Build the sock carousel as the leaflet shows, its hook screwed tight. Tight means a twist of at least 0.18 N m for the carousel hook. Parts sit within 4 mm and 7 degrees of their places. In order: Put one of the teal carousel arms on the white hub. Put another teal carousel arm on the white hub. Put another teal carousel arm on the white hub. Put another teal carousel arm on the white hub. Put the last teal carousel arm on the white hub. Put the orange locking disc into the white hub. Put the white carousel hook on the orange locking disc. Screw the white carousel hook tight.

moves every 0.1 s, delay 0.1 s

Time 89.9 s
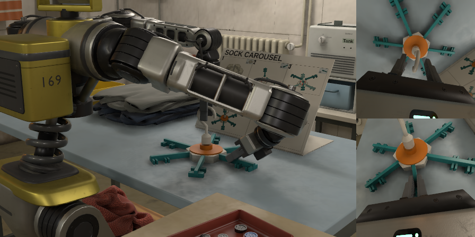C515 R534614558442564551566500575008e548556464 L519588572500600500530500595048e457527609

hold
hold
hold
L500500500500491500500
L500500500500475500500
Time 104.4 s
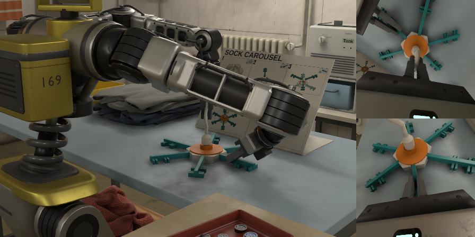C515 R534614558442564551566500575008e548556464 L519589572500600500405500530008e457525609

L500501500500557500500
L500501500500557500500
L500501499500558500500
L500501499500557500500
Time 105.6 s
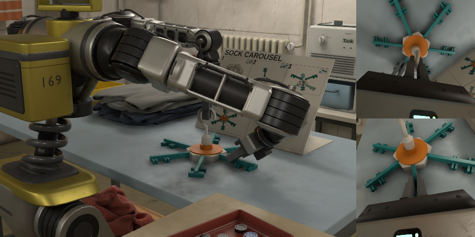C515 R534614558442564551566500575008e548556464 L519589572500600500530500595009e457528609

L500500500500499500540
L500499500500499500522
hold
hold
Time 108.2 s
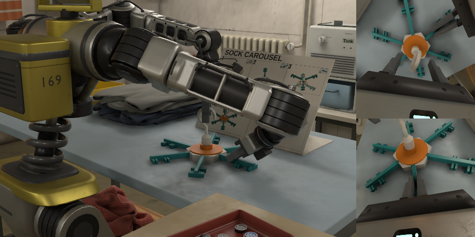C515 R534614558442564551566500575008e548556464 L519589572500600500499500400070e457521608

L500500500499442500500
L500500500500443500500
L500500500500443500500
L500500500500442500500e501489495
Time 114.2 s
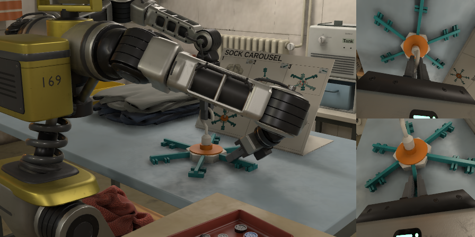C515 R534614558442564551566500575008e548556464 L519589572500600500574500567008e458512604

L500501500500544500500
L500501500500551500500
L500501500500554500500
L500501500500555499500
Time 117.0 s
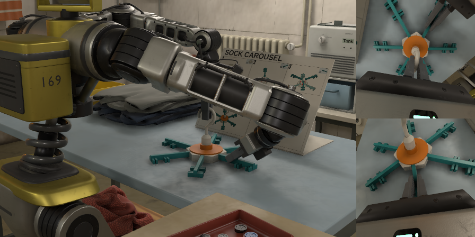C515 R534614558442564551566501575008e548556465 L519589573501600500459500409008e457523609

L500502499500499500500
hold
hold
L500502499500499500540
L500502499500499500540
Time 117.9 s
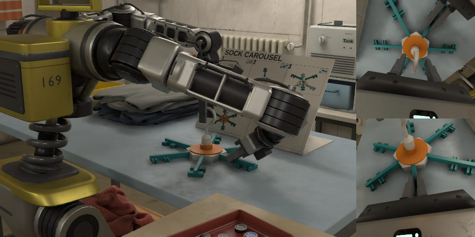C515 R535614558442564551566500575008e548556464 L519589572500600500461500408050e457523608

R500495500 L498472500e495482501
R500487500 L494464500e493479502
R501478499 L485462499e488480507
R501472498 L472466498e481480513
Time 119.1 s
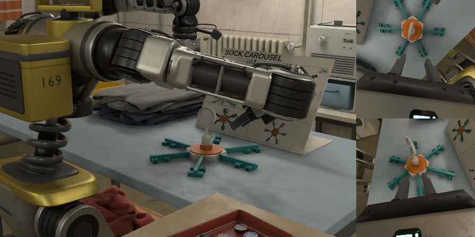C515 R538589555442564551567500575033e548546458 L504565571500600500461500408050e446508615

R500500500
hold
hold
hold
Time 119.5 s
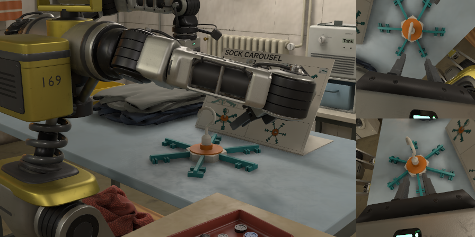C515 R538589555442564551566500575033e548546459 L504565571500600500461500408050e446508615

hold
hold
hold
hold
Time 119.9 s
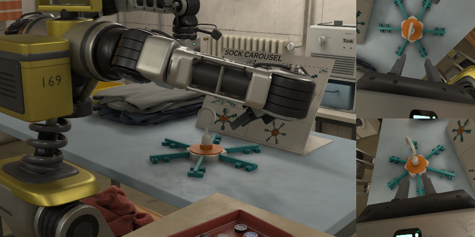C515 R538589555442564551566500575033e548546459 L504565571500600500461500408050e446508615

done
